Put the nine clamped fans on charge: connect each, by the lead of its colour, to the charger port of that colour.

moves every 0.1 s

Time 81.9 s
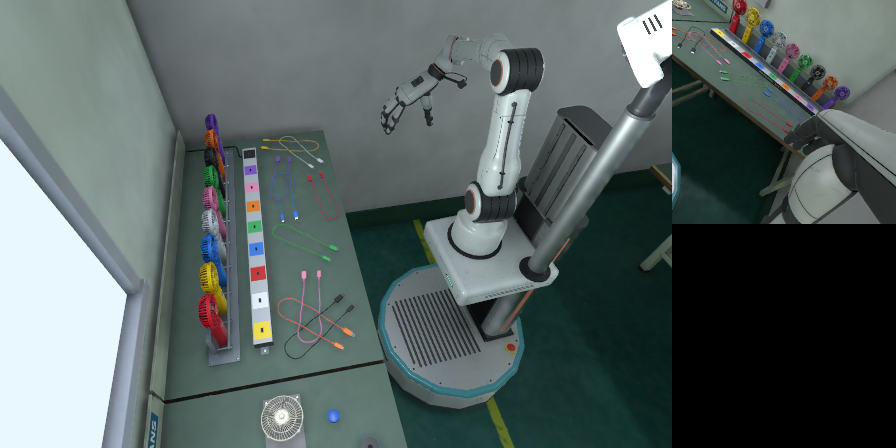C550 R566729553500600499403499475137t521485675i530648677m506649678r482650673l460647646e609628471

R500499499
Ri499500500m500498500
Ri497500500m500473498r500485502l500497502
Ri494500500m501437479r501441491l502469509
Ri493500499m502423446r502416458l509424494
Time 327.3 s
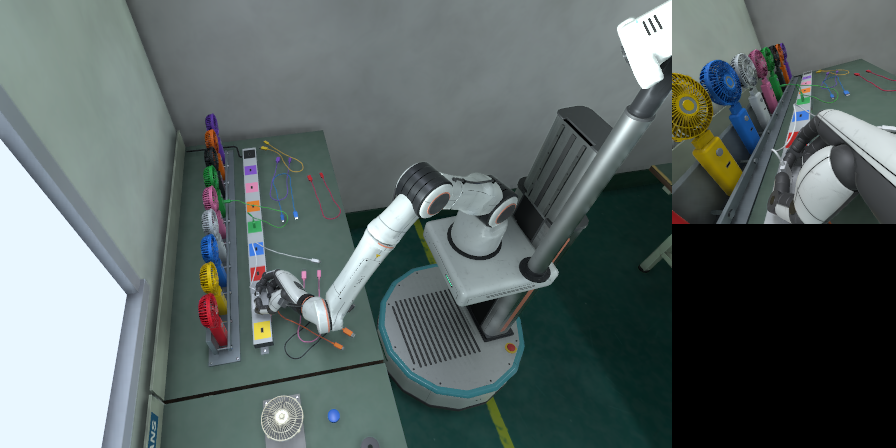C550 R439776400421561496492497600000t527552652i525582657m509564589r486561579l469560572e551662406

hold
hold
Ri503485492
hold
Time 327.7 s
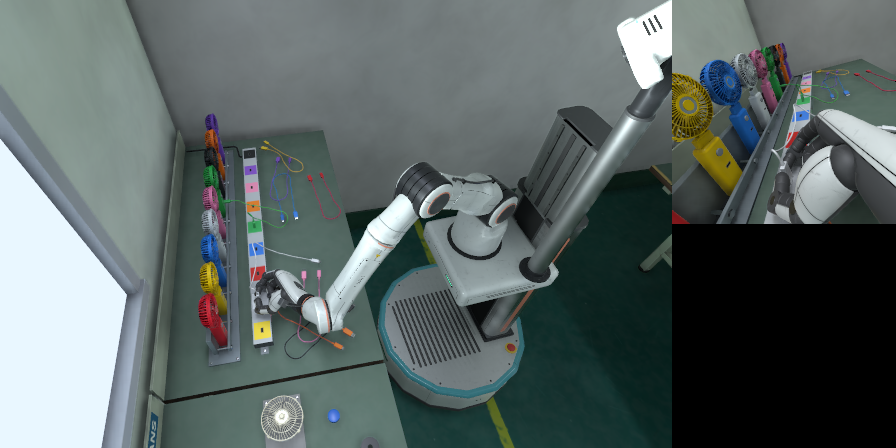C550 R439776400421561496492497600000t527552652i525582657m509564589r486561579l469560572e551662406

hold
hold
R501504501
Rt498515494i504481489
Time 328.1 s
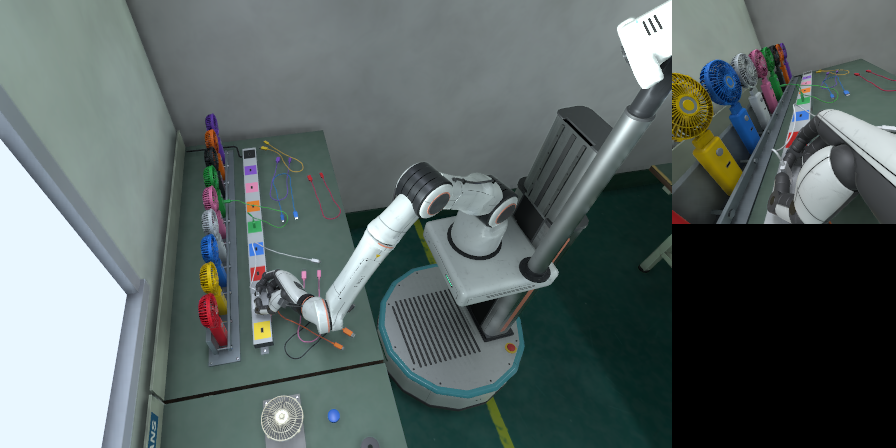C550 R439776400421561496492497600000t526552653i526582657m509564589r486561579l469560572e550662406

R502504500t499517493i504480488
Rt500513495i503485492
R501500501t502504499i499495498
R501498502t502499500i497501500
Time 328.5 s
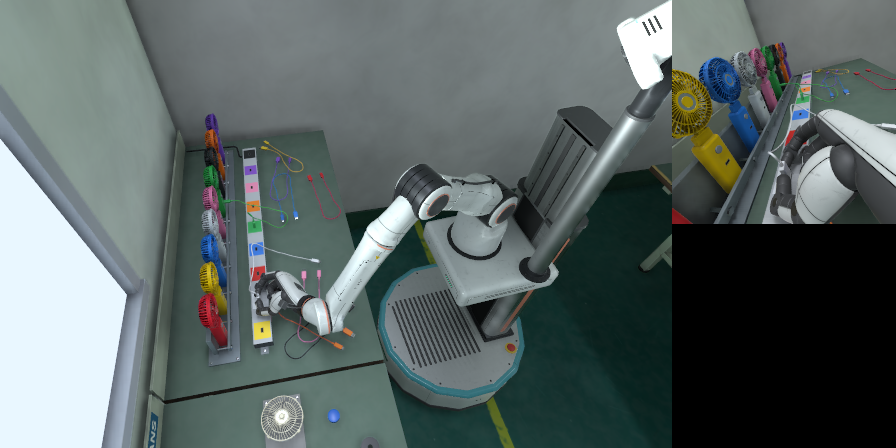C550 R439777399421561496492496600000t524552653i528582657m509564589r486561579l469560572e550663406

Rt502499500i498502500
R501497501t501498499
R501492501499500500500t501498499i500502499
R502487502498499499500t500497500i499503500
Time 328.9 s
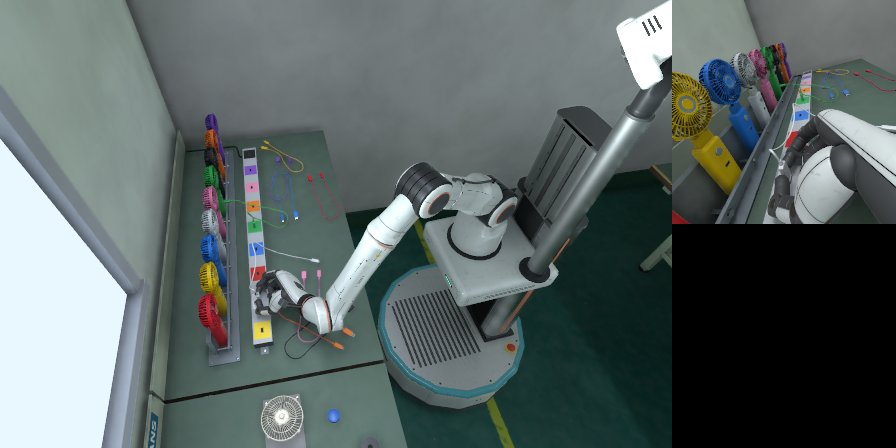C550 R440776400421561496492497600005t526548653i526585657m509564589r486561579l469560572e551662406

R502485502498499499500t500497500i499503500
R501486502498500499500t499499500m500499505r500498503l501498503
R501492502t499499501i500501500m500499508r500499505l500498505
Rm500499508r500496507l501497508
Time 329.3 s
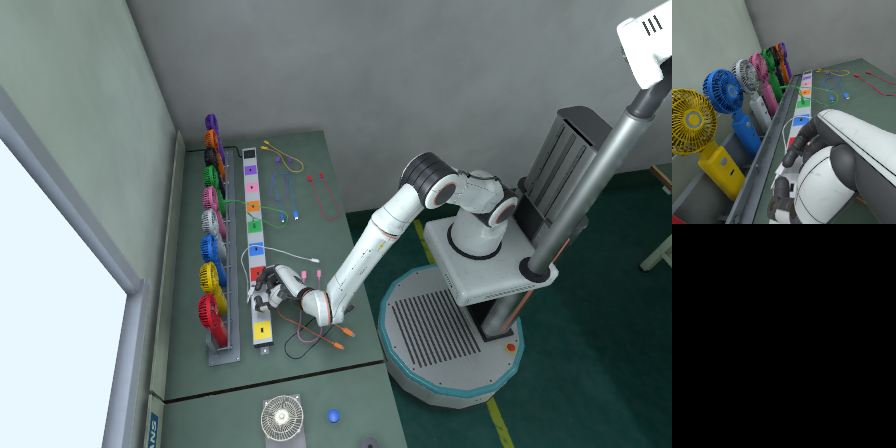C550 R440771400422562494492500600008t525546653i525588657m509563592r486560581l469558574e554657409

Rm499500509r500498508
Rt499503501i500497500m499499509r500498509l501498507
Rt500505501i501495500
hold
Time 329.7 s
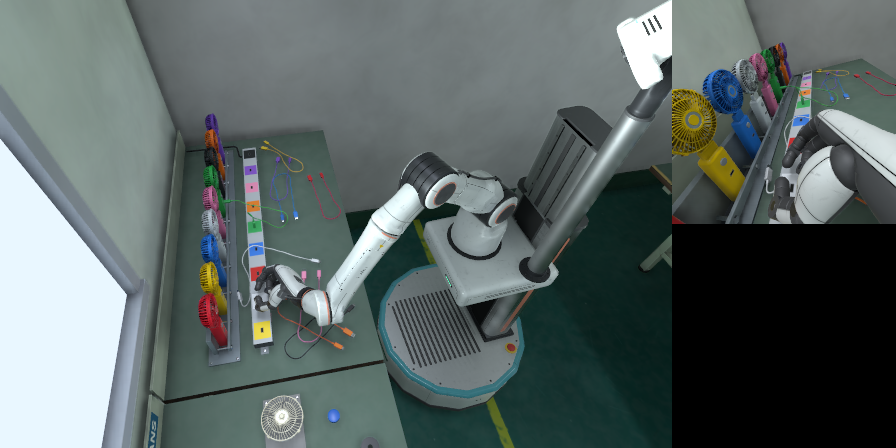C550 R440771400422562494492500600004t524548655i525586657m509561604r486557593l469555584e553657409

Rt500504500i500494500
Ri500495500
Rt500503500i500495500
Rt500503500i501494500
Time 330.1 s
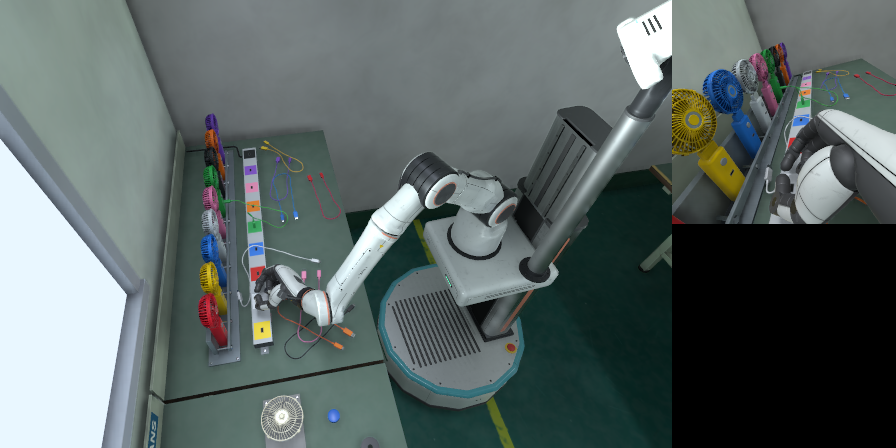C550 R440771400422562494492500600000t524552655i526580657m509561605r486557593l469555584e553657409

Rt500504500i501494500
Rt500504499i501495499
Rt500504500i500497499
Rt500504500
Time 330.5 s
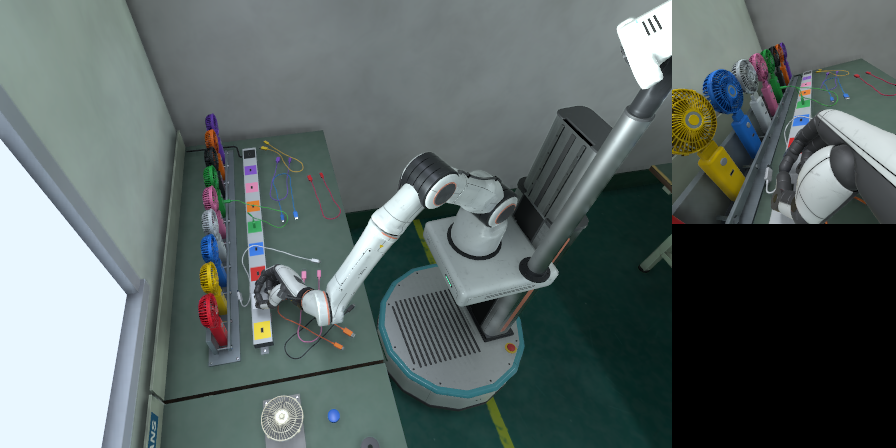C550 R440771400422562494492500600000t524556655i527575657m509561605r486557593l469555584e553657409

R501500500t501504498i501494497m500501499r500501499l501501499
R501501500t500501498i500496498m500500495r500500496l501501496
R500502501r500500496
R500502501t500501499i501497499m500500495r500500496l501500496
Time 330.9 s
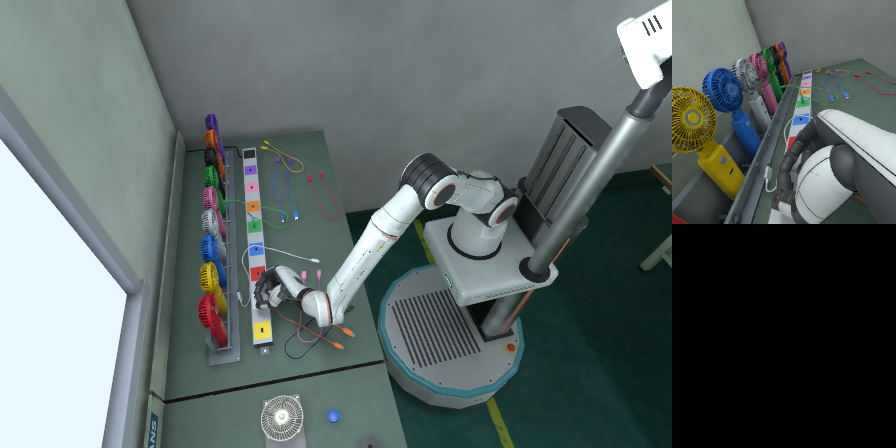C550 R440771400422562494492500600000t524556654i527574657m509561601r486557590l470556581e553658409

R501502501i501498499m500500496r500501497l500501497
R501502501m499501497r500501497
R501502501m500501498r500502498
R500501501
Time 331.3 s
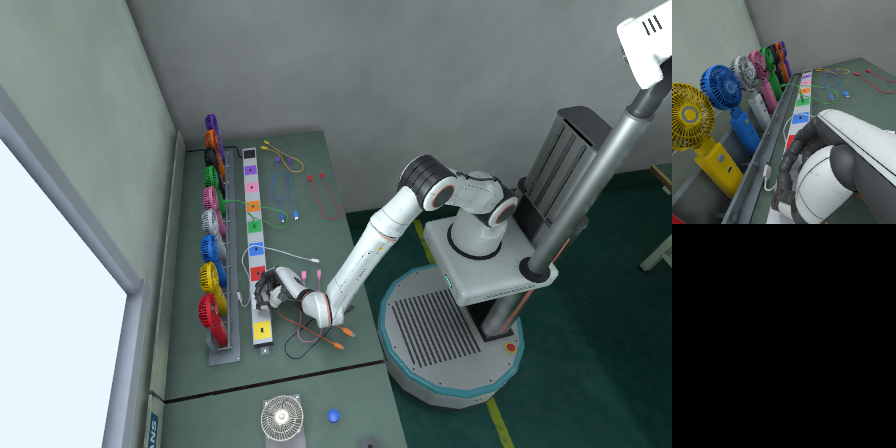C550 R440773400422562494492500600000t524556654i527574657m508562597r486558587l469557578e553659408

R501501501
R501502501
R501502501
R500502501
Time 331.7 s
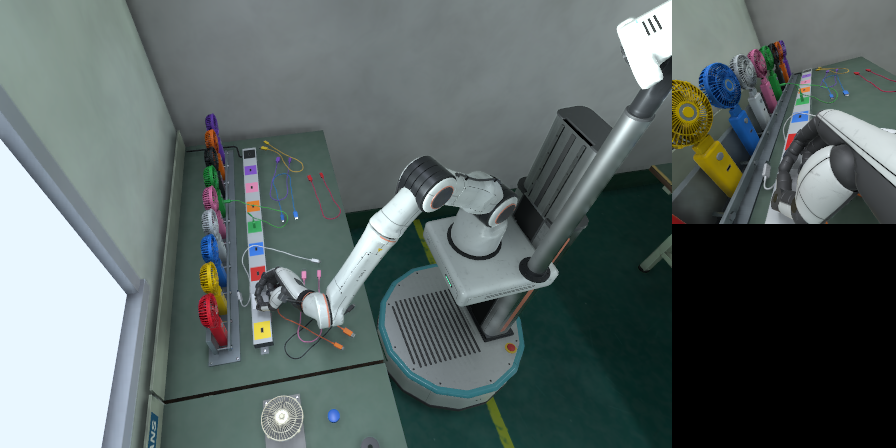C550 R440774400422562494492500600000t524556654i527574657m509563597r486559586l469557578e552659408

R501502501i500499499
R501502501
hold
Rt500501499
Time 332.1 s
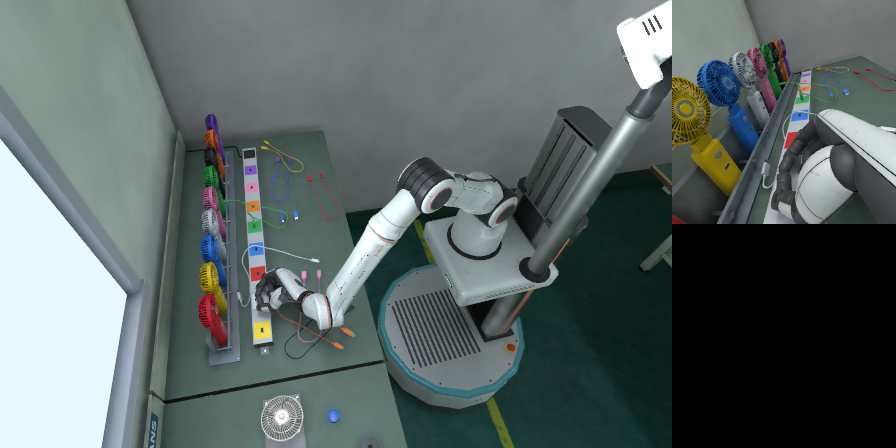C550 R440775400422562494492500600000t524556654i527574657m509563597r486559586l469557578e552660408

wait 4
R501499502
hold
hold
hold
R501497501t500501500i500500499m500500501r499500500
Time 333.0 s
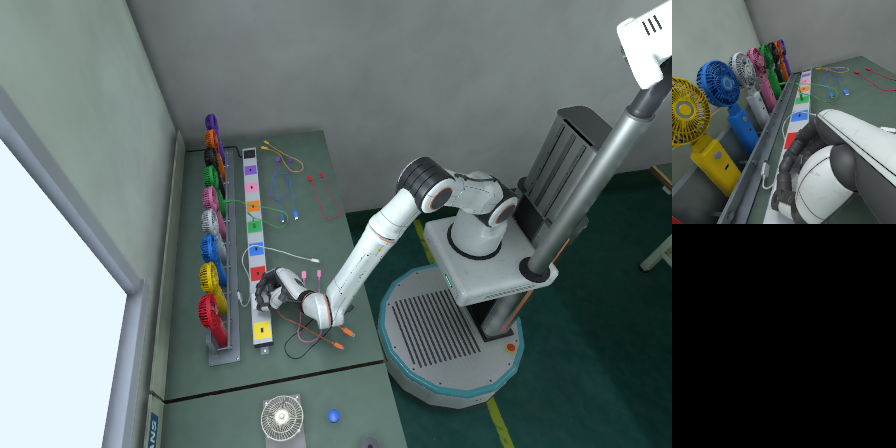C550 R440775400422562494492500600000t524556654i527574657m509563597r486559586l469557578e552660408

R501494501t500496500i499506500m500500503r499500503l501500502
Rt500490501i498513500m500498506r500498506l501499505
R501497501t500489501i498514501m500498506r500499507l501499506
Ri499509500m500499505r500499504l500498504
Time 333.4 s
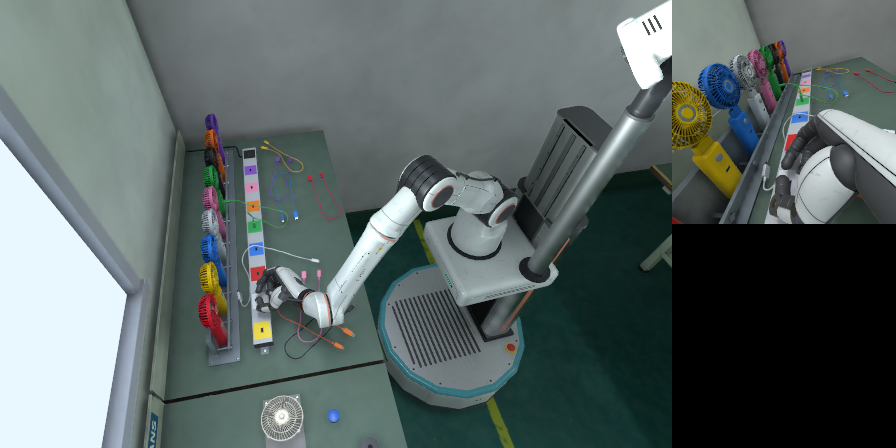C550 R440773401422563494492500600004t524548655i526586657m509561602r486557592l470556583e552659408

R502498501m500501503r500500502l500499502
R505497501
R508495501i499500500
R511492502
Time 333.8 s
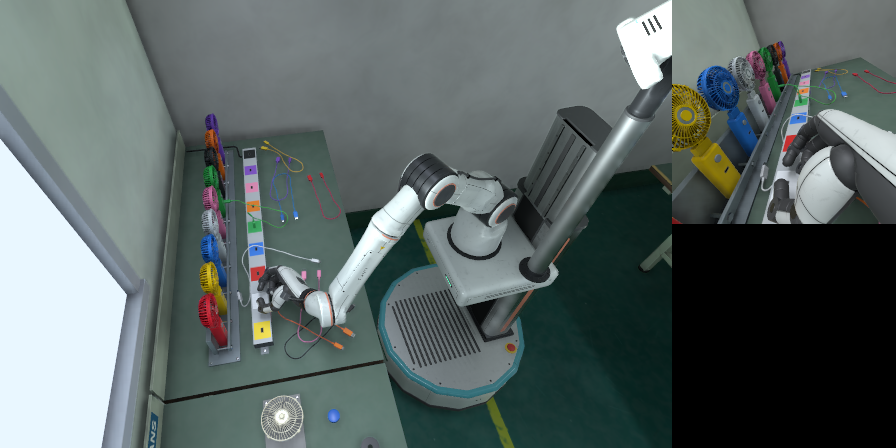C550 R442772401422562494492500600010t524544655i525589656m509562605r486557594l470555585e554657408

R515490502
R519486502
R523483502
R527482503
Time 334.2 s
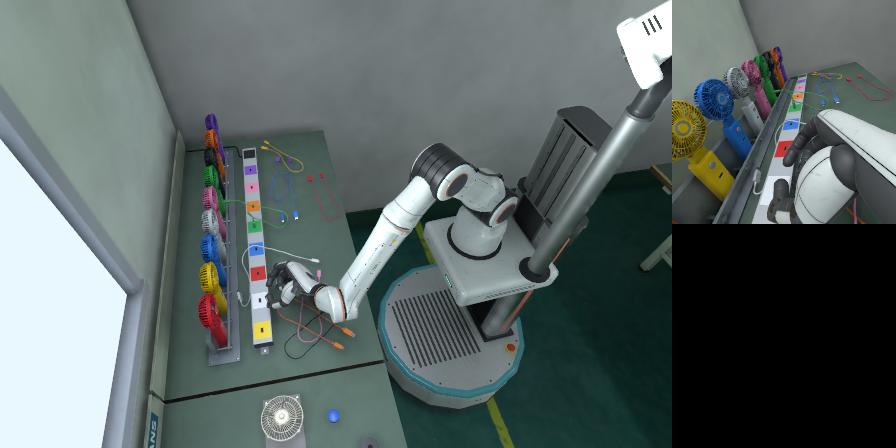C550 R450767401422562493491500600010t524544655i525589657m509562605r486557594l470555585e560651410

R527483503
R516489502
R505495501
R500499501
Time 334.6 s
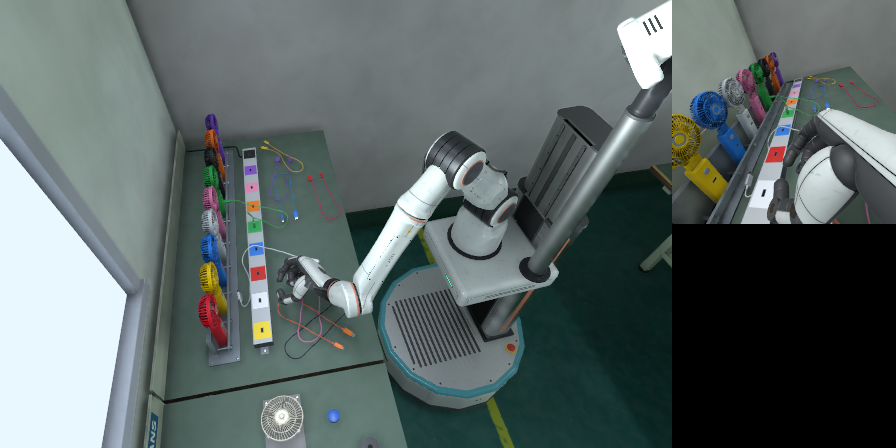C550 R458762402422562494491500600010t524544655i525589657m509562605r486557594l470555585e565646412

hold
R501498502t500502500i500498500
R502490505500498500500t501504499i501497499m500500499r500500499l501501499
R504482508501496500500t500502500i500498500m500500501r500500501l501500500
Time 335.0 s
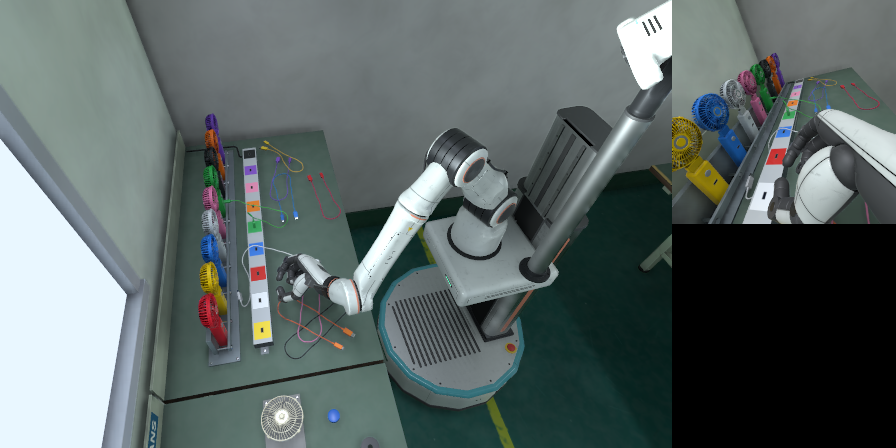C550 R458761403422562493490499600008t524546655i525588657m509562605r486557594l470555585e566644413

R506483512502491500500t500503498i500497498m500500499r500500499l500500499
R506490514503486500500t501507497i501493497m500500496r500500496l500500497
R505495515505484500500t500500499i500499500m500501500r499500500l500501500
R505497513505483501500t500502499i500497499m500500499r500500498l501501498
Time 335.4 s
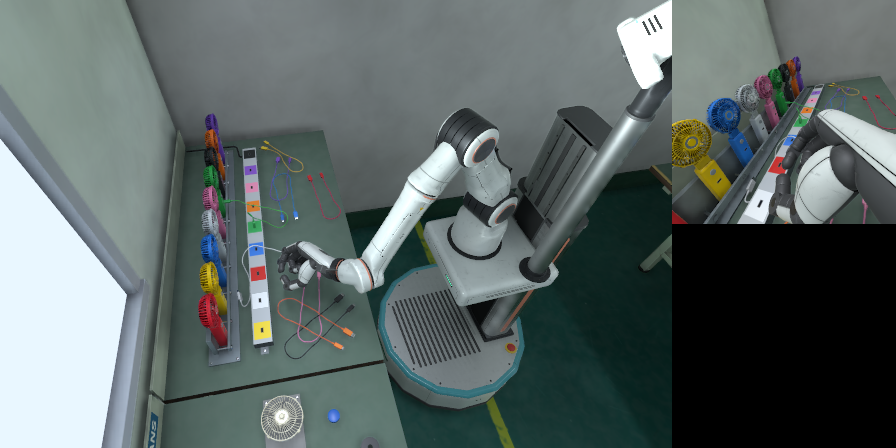C550 R460756408425563480469493595002t525550653i526584655m509562603r486557592l470556583e572638421

R505498512505483501500t499495502i499504502m500500503r500500503l500500502
R505498511505483500500
R504499511505483500500t500497502
R504500511504484500500
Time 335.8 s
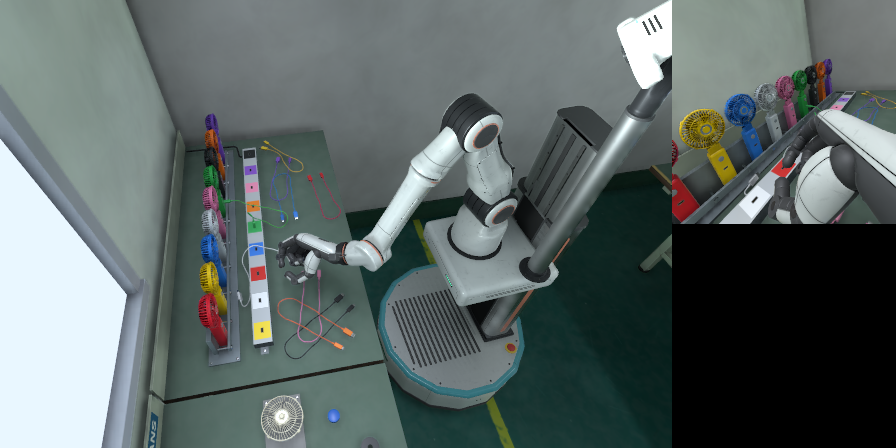C550 R462756412432565466445486583006t524547655i525587656m509561605r486557594l469556584e575634429

R504500510504484500500l501500500
R504500509504484500500
R503501509504485500500
R503501510504486501500
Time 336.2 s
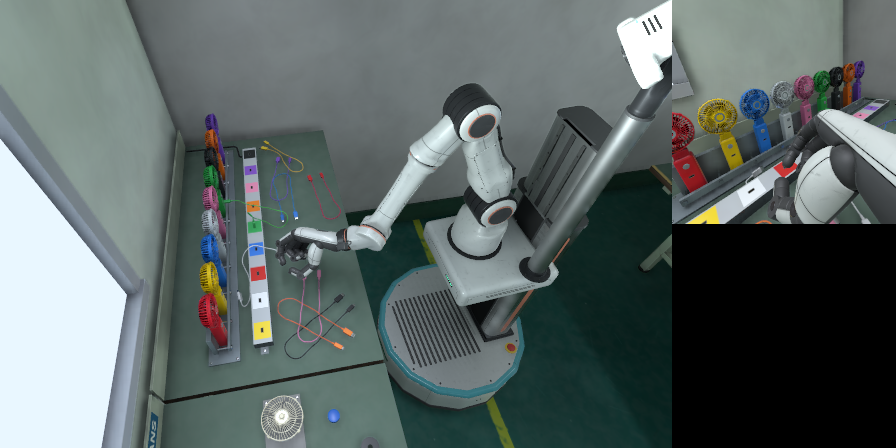C550 R463756415442568455428482567006t524547655i525587656m509561605r486557594l470556584e576633436

R503500509504485501500
R503500509504485500500
R503501509504486500500
R503501508504485500500
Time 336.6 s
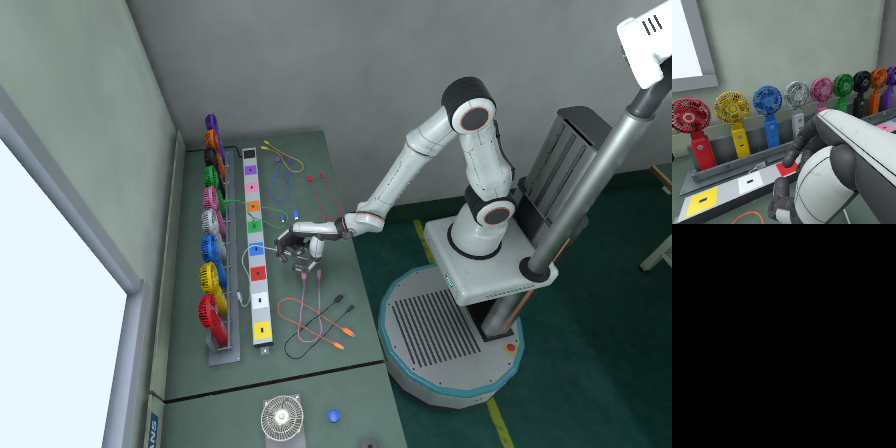C550 R465757418452571448415478547006t524547655i525587656m509561605r486557594l470556584e575633442

R502501508504485500500
R502501509504484500500
R503502509504484500500
R503502509504484500500
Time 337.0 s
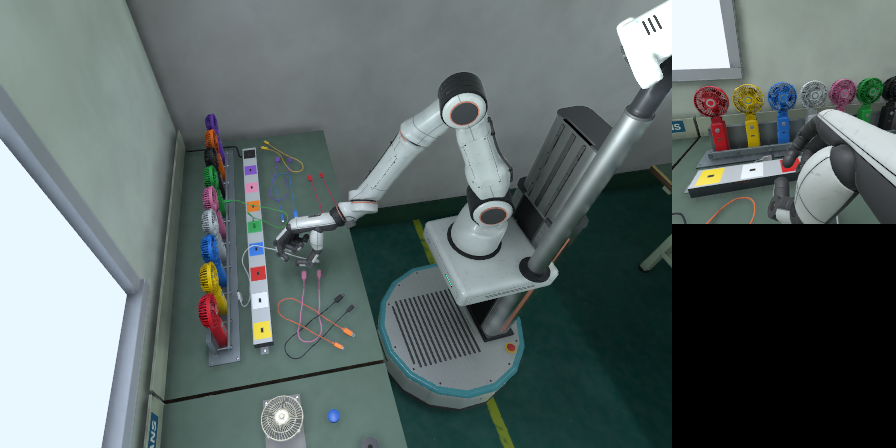C550 R467759421466575443406475524006t524547655i525587656m509561605r486557594l470556584e573633449

R503502508504483501500
R503503509505482500500
R503503509505482500500
R503503509505482500500
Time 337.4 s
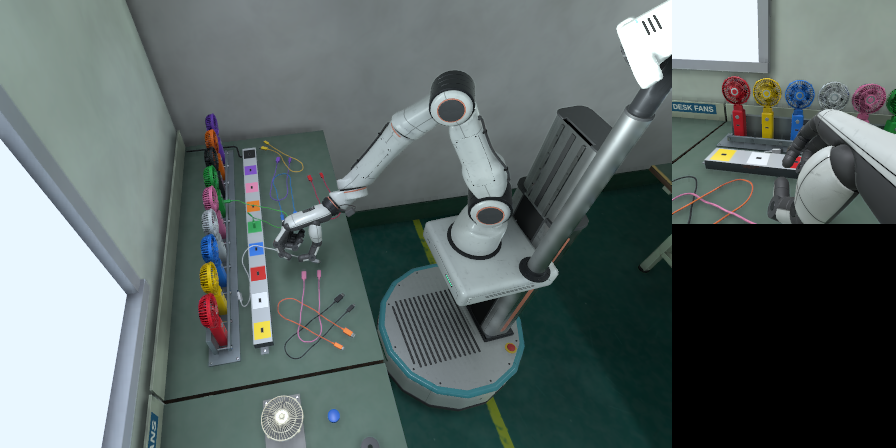C550 R469760425481579441404474496006t524547655i525587656m509561605r486557594l470556584e569636455

R503504508505482500500
R503504508505482500500
R503504508505482500500
R503503507505482500500
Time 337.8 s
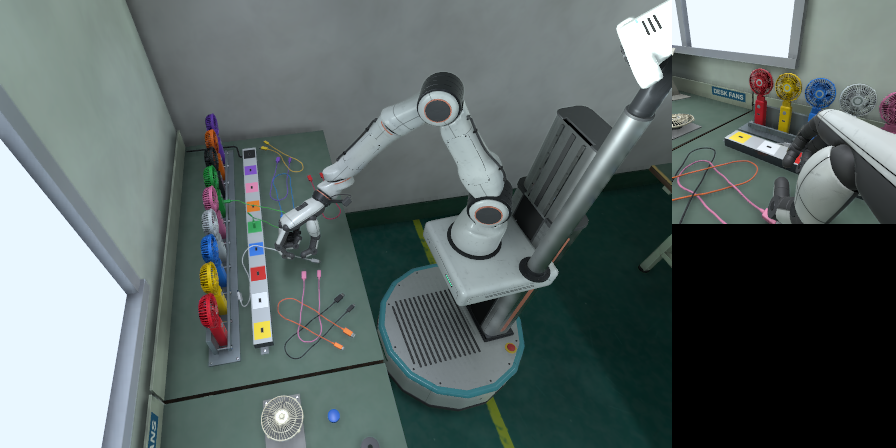C550 R470762428495583444407475472006t524547655i525587656m509561605r486557594l470556584e564640460

R503504507505482500500
R503505507505482500500
R503505508505482500500
R503504507505482500500
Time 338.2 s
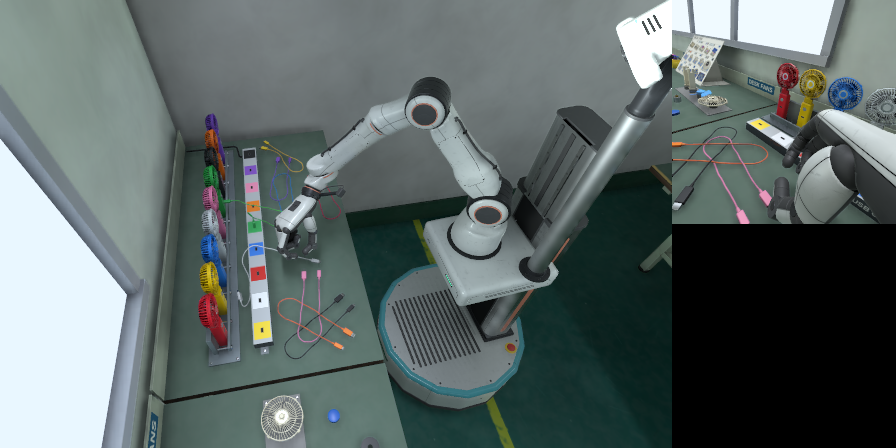C550 R472765432511587452421478443006t524547655i525587656m509561605r486557594l470556584e558645463

R503504506505483500500
R503505506505483500500
R503505505505482500500
R503505505505482500500
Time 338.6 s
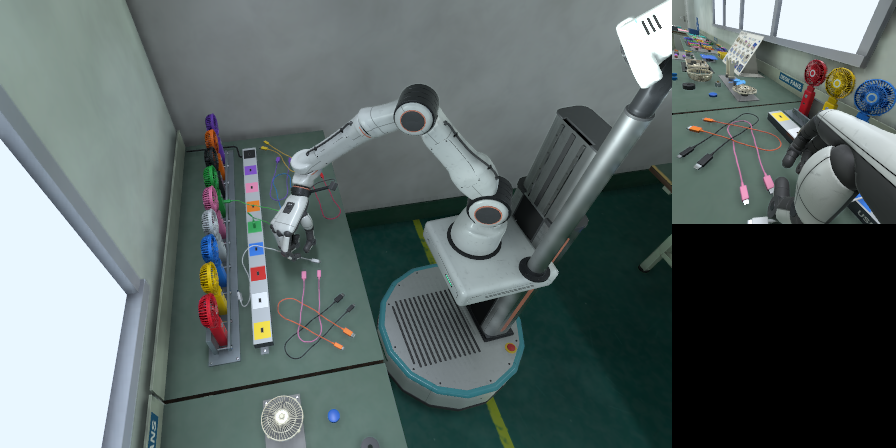C550 R474768435522590464440484422006t524547655i525587656m509561605r486557594l470556584e552650464

R503506505505482500500
R504506505505482500500
R504507505505482500500
R503508505505483500500
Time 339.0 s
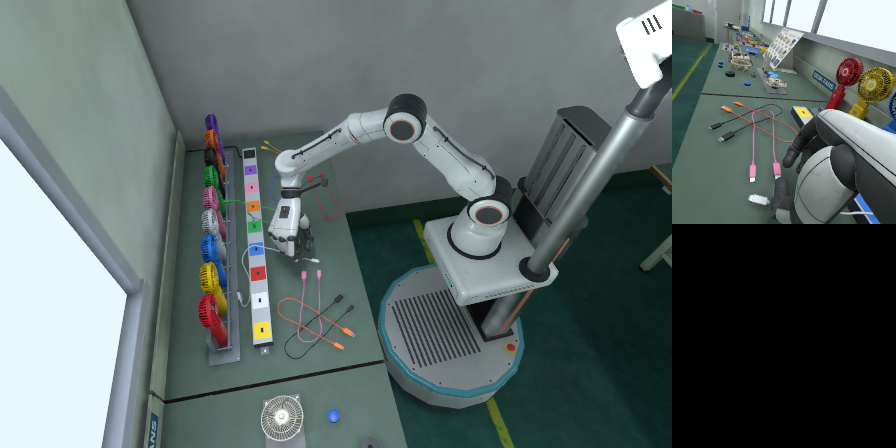C550 R475771438530593478464490407006t524547655i525587656m509561605r486557594l470556584e546656464

R503510506505485500500
R504512506504487500500
R504515505502492500500
R503517504
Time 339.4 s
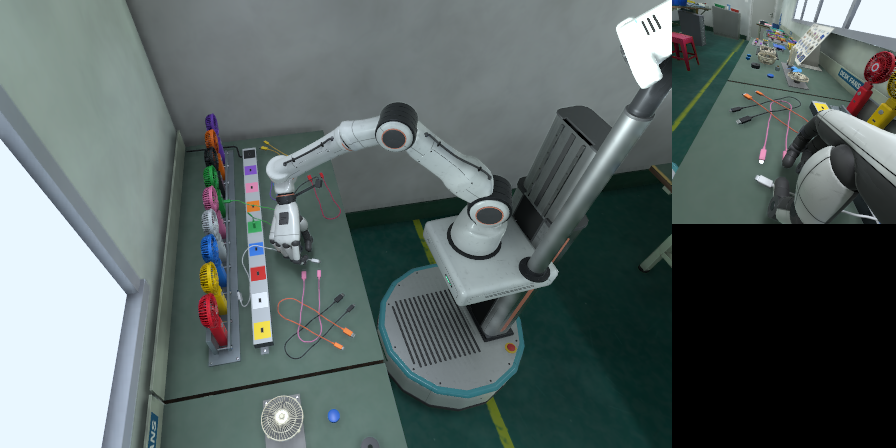C550 R476777441533594487479494402006t524547655i525587656m509561605r486557594l470556584e541662463

R502511502
hold
hold
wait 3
R501499499
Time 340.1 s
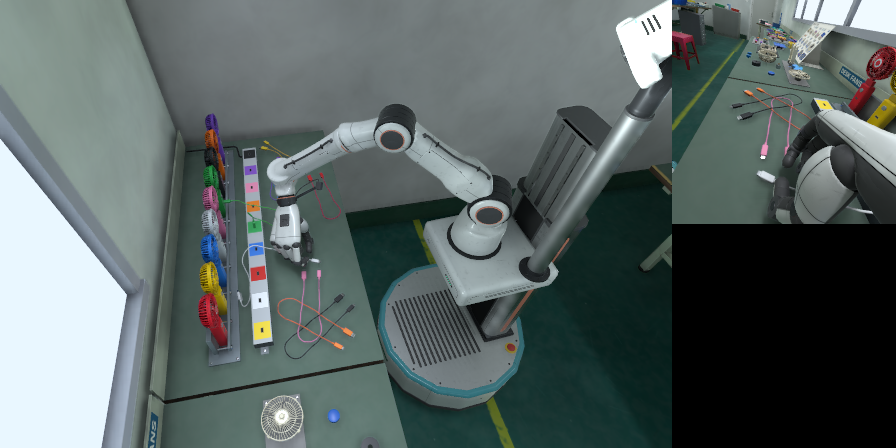C550 R477780442533594487479494402006t524547655i525587656m509561605r486557594l470556584e540664464

hold
hold
hold
R507505500500502501500
R512510499500504501500
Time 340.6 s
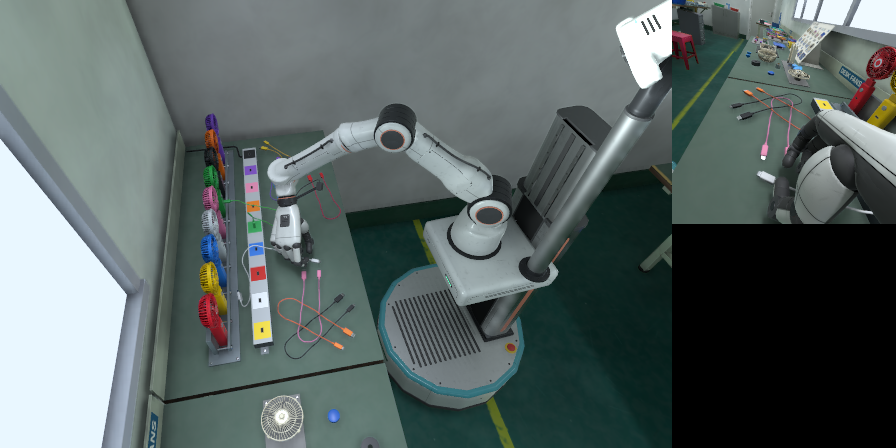C550 R478781441532594487478494403006t524547655i525587656m509561605r486557594l470556584e540663464

R511511499
R505510499
R502508499
R501505500
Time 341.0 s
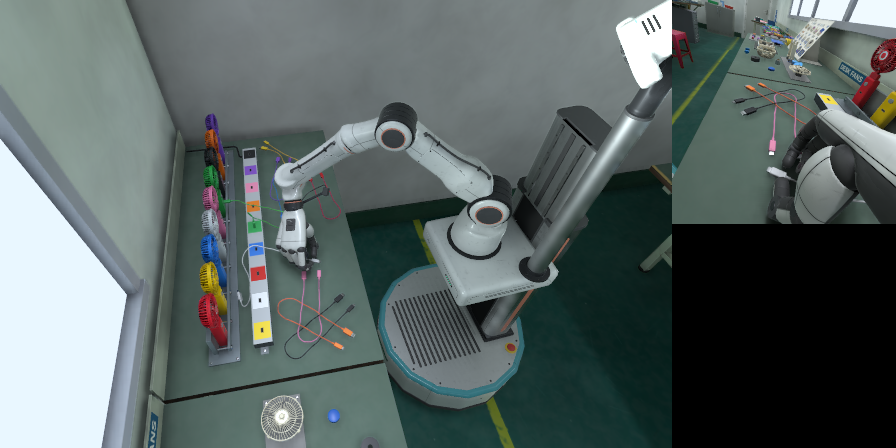C550 R480786441532594486475494403006t525547655i525587656m509561605r486557594l470556584e541663464

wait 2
R501501499t499502500i500498500
Rt499504500i500496500
hold
Rt499503501i500496500
